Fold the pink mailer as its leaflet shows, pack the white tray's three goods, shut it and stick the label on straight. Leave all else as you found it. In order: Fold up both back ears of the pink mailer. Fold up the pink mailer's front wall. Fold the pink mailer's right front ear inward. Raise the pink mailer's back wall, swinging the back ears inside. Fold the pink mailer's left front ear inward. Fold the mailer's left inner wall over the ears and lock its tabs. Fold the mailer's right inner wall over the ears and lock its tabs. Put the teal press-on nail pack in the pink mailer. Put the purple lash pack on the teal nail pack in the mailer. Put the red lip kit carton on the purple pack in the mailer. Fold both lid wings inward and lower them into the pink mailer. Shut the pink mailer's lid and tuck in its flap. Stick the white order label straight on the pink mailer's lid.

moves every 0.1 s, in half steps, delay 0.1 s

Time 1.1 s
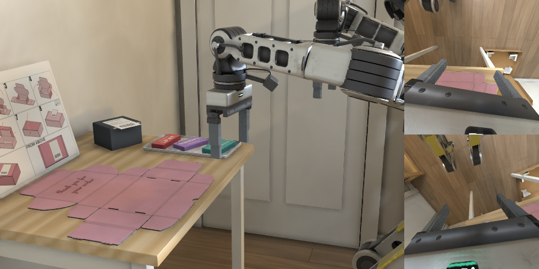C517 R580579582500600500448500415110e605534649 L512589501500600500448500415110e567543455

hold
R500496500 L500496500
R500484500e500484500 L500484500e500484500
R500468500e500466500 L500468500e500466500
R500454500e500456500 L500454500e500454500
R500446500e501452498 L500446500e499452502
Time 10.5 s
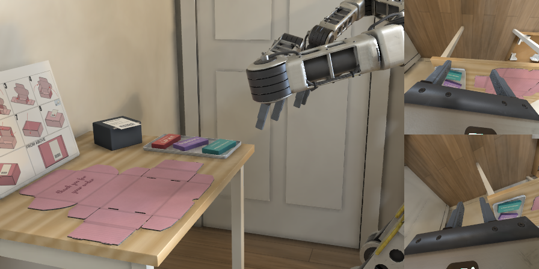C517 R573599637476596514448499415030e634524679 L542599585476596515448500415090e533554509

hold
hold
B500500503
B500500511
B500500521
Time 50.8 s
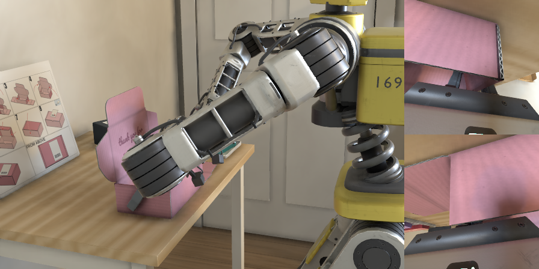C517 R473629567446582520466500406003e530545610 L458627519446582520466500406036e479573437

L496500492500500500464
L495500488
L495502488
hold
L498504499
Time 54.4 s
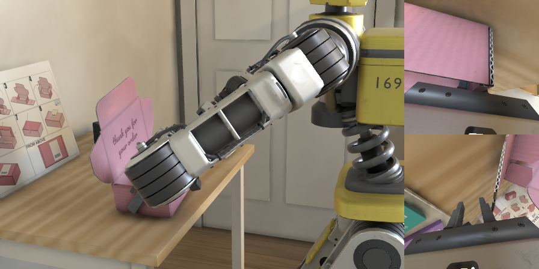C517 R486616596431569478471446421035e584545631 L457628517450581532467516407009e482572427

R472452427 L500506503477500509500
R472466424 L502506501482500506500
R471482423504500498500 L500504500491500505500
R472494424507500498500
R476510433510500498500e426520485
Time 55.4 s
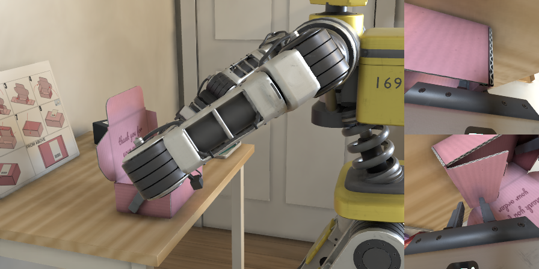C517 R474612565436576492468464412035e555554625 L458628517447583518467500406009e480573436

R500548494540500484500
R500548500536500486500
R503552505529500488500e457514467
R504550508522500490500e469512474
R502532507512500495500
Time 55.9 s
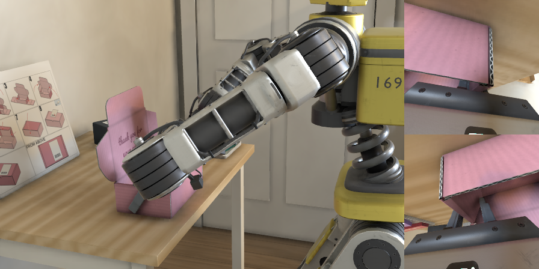C517 R474624564445582517466496406036e540558615 L458628517447583519467500406009e480573436

R500514506
hold
hold
hold
R502500507500500500464
R504500514
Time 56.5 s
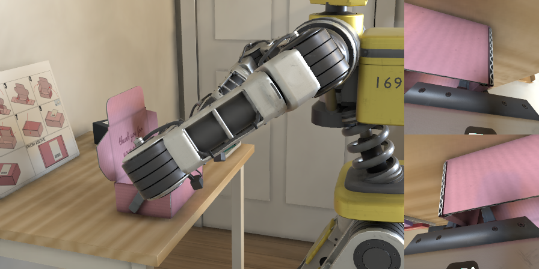C517 R474627565446582520466500406036e538559613 L458628517447583519467500406009e480573436

hold
hold
hold
hold
R500514500501500498497
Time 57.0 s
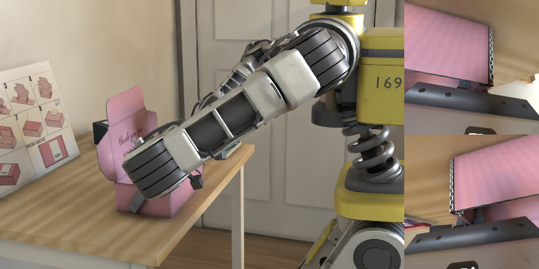C517 R475627567445582519466500406009e540559615 L458628517447583519467500406009e480573436

R500528503
R502538504
R503542505500502497507
R505540504
hold
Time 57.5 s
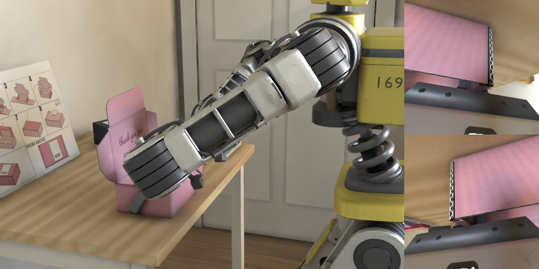C517 R475628567447582518467500406010e540560614 L458629517448583518467500406009e480573436

hold
hold
R496512505502500504530
R495488503502500501500 L499502502
R503446500496500486500e492458509
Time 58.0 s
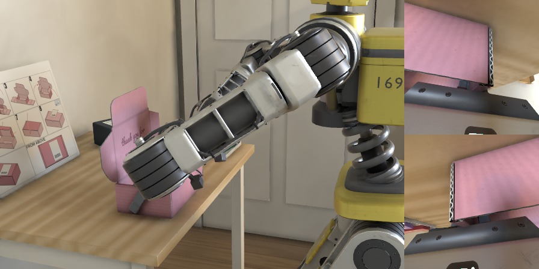C517 R475629567448584518467500406038e540560614 L458629517448583518467500406009e480573436

R519408495489496467500 L499502502502502504500
R536402510488484458500
R547420531489470460500 L497500503
R548448548493456468500 L493490518
R547470555499448476500 L486480535
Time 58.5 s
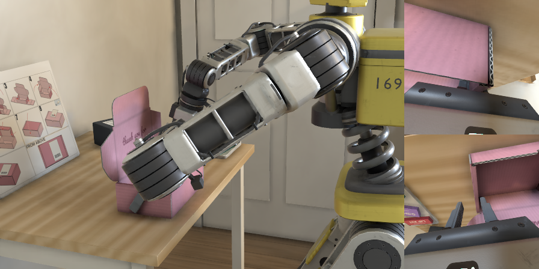C517 R481610570471595508478501403040e543545620 L458628517447582519466500406009e480574436

R547490565503438481500 L484482550500502500500e487490544
R545500571504432485500 L483492554
R546506575506426487500 L482498555502504501500
R548506580507420488500 L485500552
R548506582507418488500 L491498532
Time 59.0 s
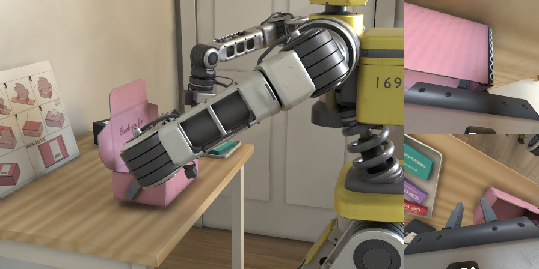C517 R494607587487599498535503406040e560540628 L454626530446582520465499406009e477573447

R550506584507418488500e553488511 L498498512
R550506584507420488500
R547506578506424490500
R528504550504452493500
R510502516503482497500
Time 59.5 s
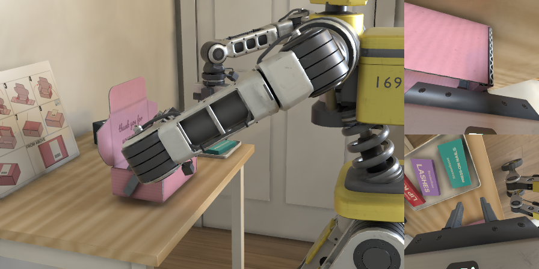C517 R507608609498600499588501453040e575539631 L453625534446582521464500407009e477573451

R500500500
hold
hold
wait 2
R499498502
hold
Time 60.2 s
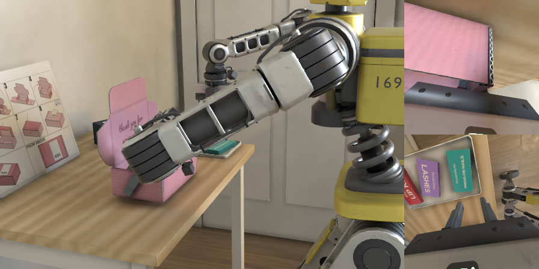C517 R508608612500600500592500461040e576539631 L453625534446582521464500407009e477573451

hold
hold
B504500495
B515500481
R500502500 L499502502 B529499463
B539498452
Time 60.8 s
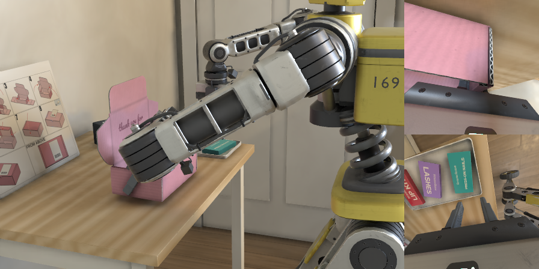C517 R508608614500600500591500459040e576539632 L451625537446581522462500408009e474573453

R500502503 L499502504 B539498453
R502500501 B528499465
B512500484
R501498496 L501496496
hold
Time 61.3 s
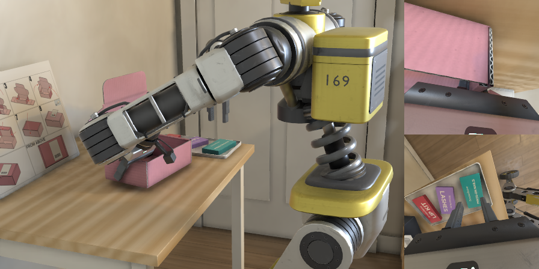C517 R510608629500600500584500446040e580539637 L443626561450582528450500413009e454573475

hold
hold
hold
hold
R502546501500500500532 L500514500
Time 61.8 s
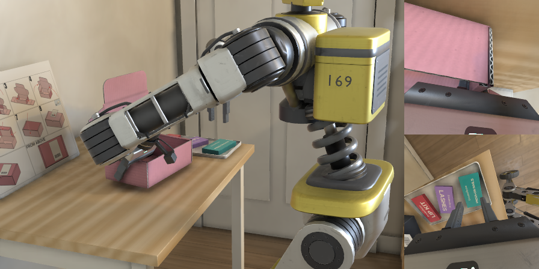C517 R510608628500600500585500447040e580539637 L443625559450582529450500413009e455573474

R504584501 L500524500
R506568500 L500520500
hold
hold
R500500500
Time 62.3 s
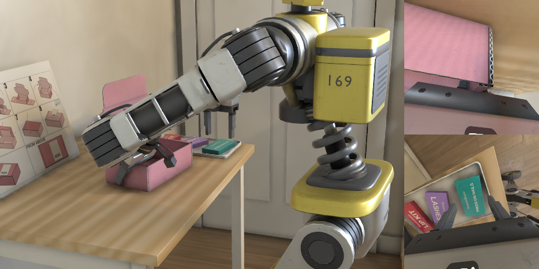C517 R511620628500600500585500447072e578542637 L443628560451582529450500413009e455574474

hold
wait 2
R491520489500500500496 L497502500500500500540
R483540480 L497494500498500499540
R486546483 L503466497494500492540
R494538495 L512442495489500483512
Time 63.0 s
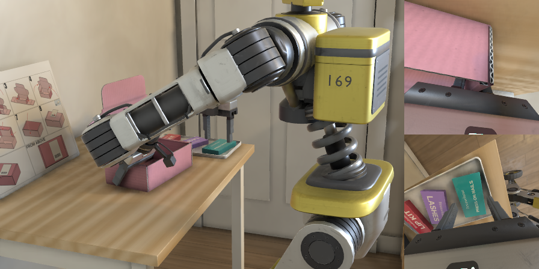C517 R509624626500600500585500447068e576544637 L443628560452583528450500413038e455574474

R500522500 L511454493492500485500
hold
R500500500 L501500498
R500500500
hold
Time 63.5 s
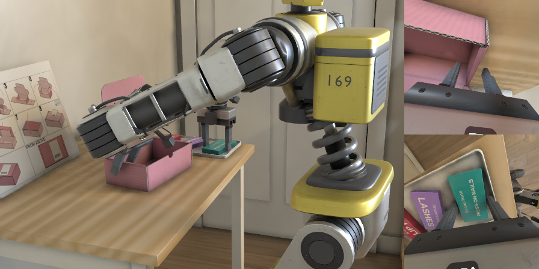C517 R508630625500600500585500447068e574546636 L445620559459588524450500414050e453570475

hold
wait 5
R500500500500500500490
L498498499
hold
hold
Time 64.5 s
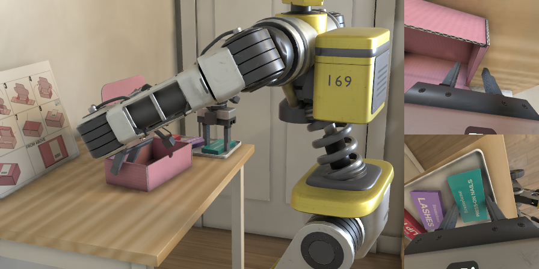C517 R508630625500600500585500447059e574546636 L445620559459588524450500413050e453570475

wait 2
R495464496 L504462483489498483500
R488428493500498500500 L510426464479502466500e478450495
R467410480500496500500 L501416449480516465500
R449418465500496500500e457472501 L491436445485530472500
R433436443500496500500e430480496 L484452457493542484500
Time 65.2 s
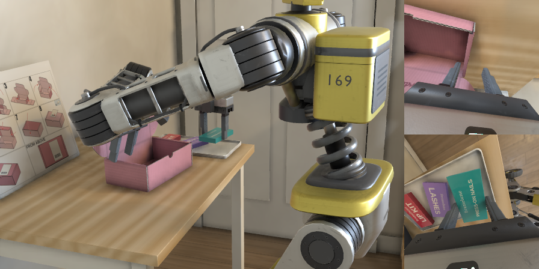C517 R505618623500600500585500448059e573542637 L445608552476596515446500416050e450562472

R427458431e414484490 L484458476500552494500
R424480423500498500500 L483462489503558500500
R425494419 L482464493504562501500
R425500416 L482462493507564501500
R425500416 L482462493509566502500
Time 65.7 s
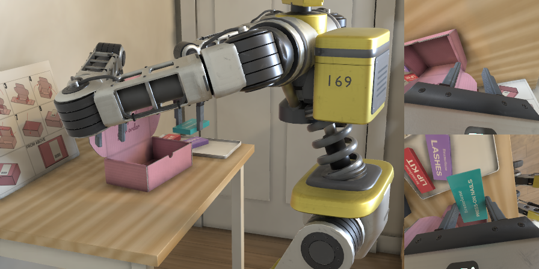C517 R486608605500600500587500450059e551539633 L441596545491597521413503450050e447555463

R425500416 L484462494507568504500
R426504417500500500500e409504444 L484462494507568504500
R434526426e420510443 L484462491507568504500
R447554442 L483462489507568501500
R470586467 L484462491507568501500
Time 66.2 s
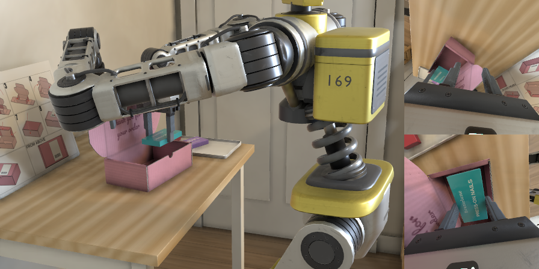C517 R466610583500600500587500450059e527541620 L437586543505595530401502510050e447551458

R491598489 L487462494507562504500e497478510
R500578500 L493478496506540502500
R502544501 L497492497
R502518501
hold
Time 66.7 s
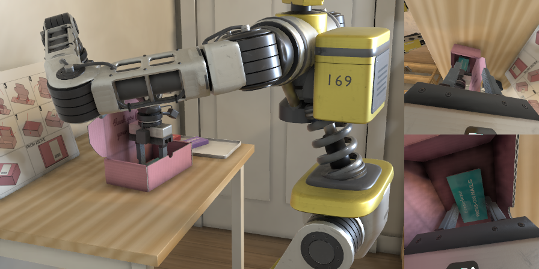C517 R463629578500600500586500450059e522552613 L434579542518594530414500550050e446548460

hold
hold
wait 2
R500500500500500500508
hold
hold
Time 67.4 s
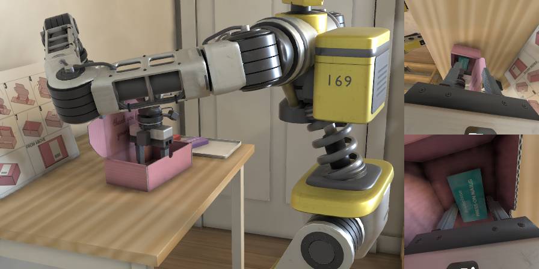C517 R463630578500600500587500450067e522552613 L434579542517594530413500550050e446548460

hold
R500492500
R500478500
R499448502
R502412504
R515406526
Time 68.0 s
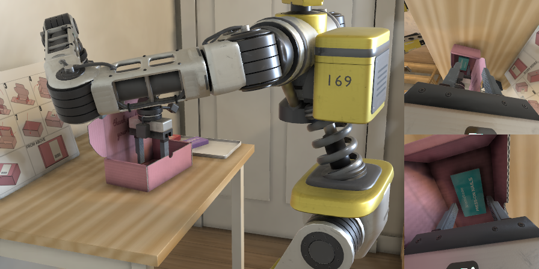C517 R463622579500600500587500450067e522550614 L434579542517594530413500550050e446548459

R538434558
R554468588e569476555
R561488598e581484555
R563498602e587492549
R563502602e586496541
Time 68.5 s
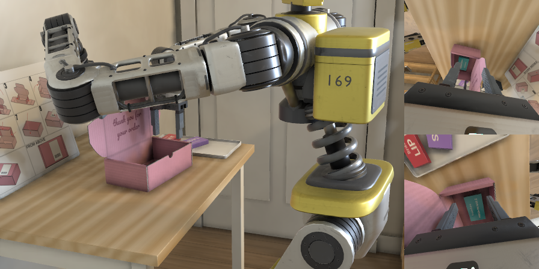C517 R474609598499600500587500450067e537541627 L434579542517594530413500550050e446548460

R562502604e582496533
R560502603500504500500e577492526
R546502604500514500500
R521500606501532498500
R502522591500538497500
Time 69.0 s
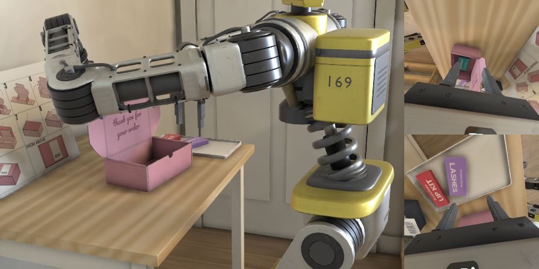C517 R488610626499600500583501444067e558540635 L434579542517594530413500550050e446549460

R493560562500532500500
R493568533502520501500
R495538512503510500500
R497508503
R498500499500500500500
